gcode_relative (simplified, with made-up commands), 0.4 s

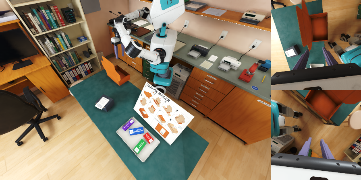R 451 -38 280, 0 0 -100, 100 0 0, 40. L 384 258 341, 3 12 -99, -44 -89 -12, 60. Base. Camera -29 1060 920, 21 -61 -77, -95 -31 -2

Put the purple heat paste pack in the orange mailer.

M100 (base) 32.3 3.0 11.8
